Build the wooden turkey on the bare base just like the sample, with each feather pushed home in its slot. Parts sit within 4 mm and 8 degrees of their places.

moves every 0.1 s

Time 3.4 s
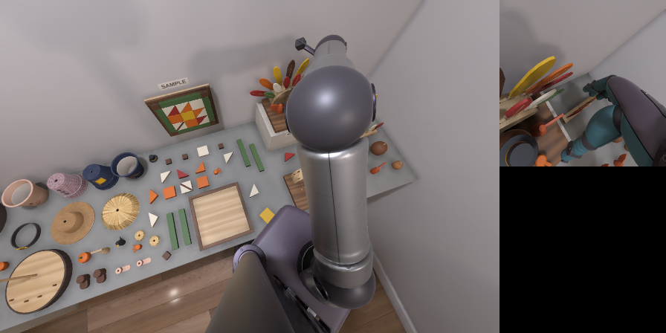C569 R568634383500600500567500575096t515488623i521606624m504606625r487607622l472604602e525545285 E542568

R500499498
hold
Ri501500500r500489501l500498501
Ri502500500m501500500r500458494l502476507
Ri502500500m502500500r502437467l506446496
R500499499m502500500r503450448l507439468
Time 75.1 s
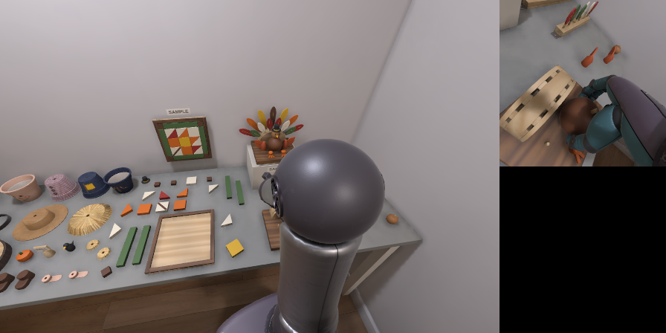C540 R543649349501600499595500532059t515509624i524584626m506583625r490543556l478541551e519532278 E480540

hold
hold
R500501502500500499500
R499502504
R499504504
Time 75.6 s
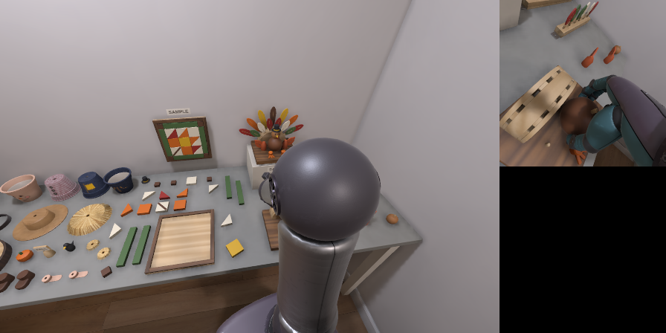C540 R543649350501600499595499532059t515509624i524584626m506583625r490543556l478541551e519532279 E480540

R500504502
R500504500
R501503499
R501504499
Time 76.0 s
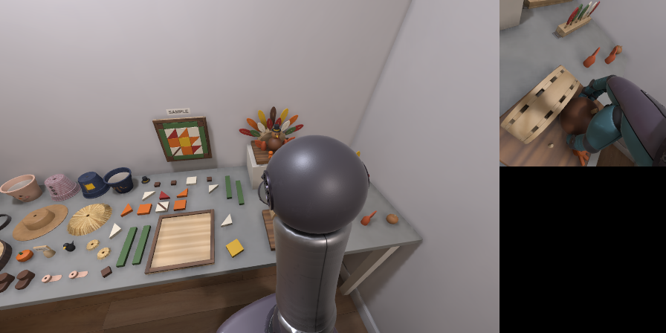C540 R543651350501600499595499532059t515509624i524584626m506583625r490543556l478541551e517533281 E480540

R501505500
R501507500
R501508499t500519498
R501509499
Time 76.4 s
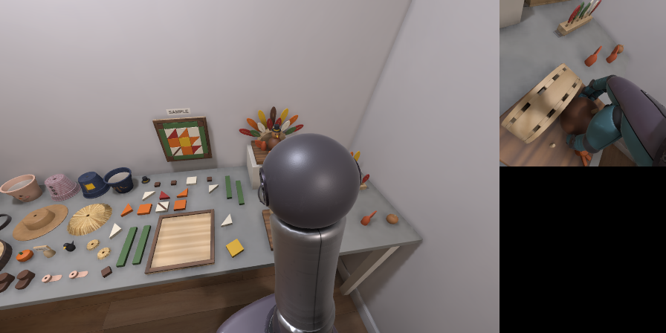C540 R543653351501600499595499532059t515509624i524583626m506583625r490543556l478541551e516533283 E480540

R501507499
hold
hold
R501501499
hold
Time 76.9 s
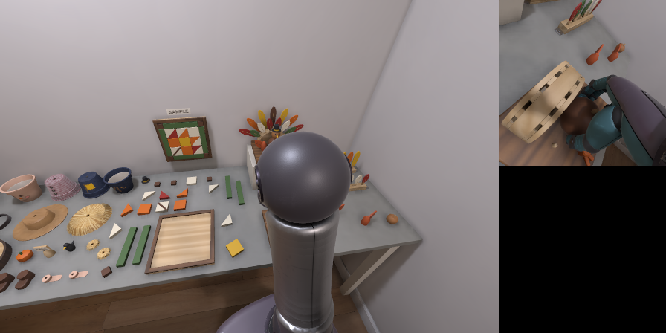C540 R543654351501600499595499532061t515508624i524584626m506583625r490543556l478541551e515534284 E480540

hold
Rt500509500i500495500m500496500
R501500499t501500500i500500501m500499500
Rt500498500i500502500m500502500
Rt500496500i500504500m500504500
Rt499493500i500508499m500509500r500499502l500499501
Rm500507500r500500504l501497503
Rt500497500i500504500r500499504l501498505
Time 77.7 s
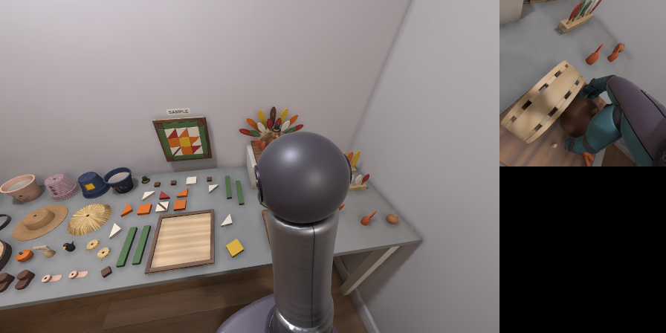C540 R543654350501600499595499532072t515503624i524590626m506590625r490542557l478541552e515534284 E480540

Rr500497504
R501495500t500501500r500498504l500500502
R501487500r500499505l500500502
R501475500
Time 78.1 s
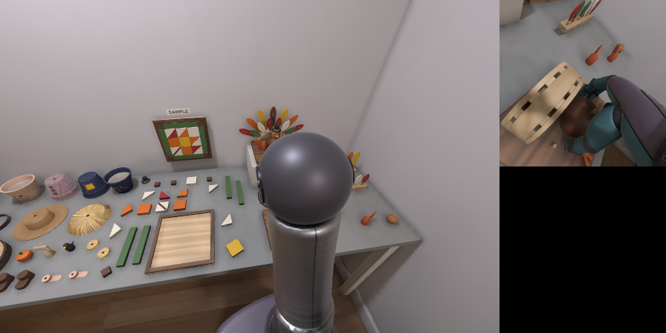C540 R543653350501600499595499532076t515501624i524592626m506592625r490540564l478539556e516533283 E480540

R501463499l501500502
R503461497500503500500t500512500i500490500m500488500l501500502
R508469493499510501500
R513482489498516501500t500511500i500490500m500488500
